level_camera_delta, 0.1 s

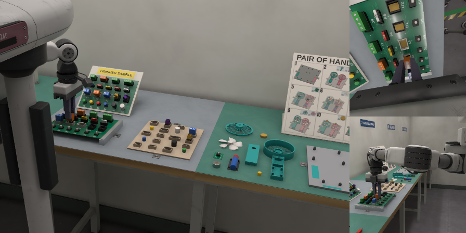R -334 565 1224, -1 100 0, -28 0 -96, 15. Camera 1427, 2 41 91, 100 -5 0

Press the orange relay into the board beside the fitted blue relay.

R500505500500500500485
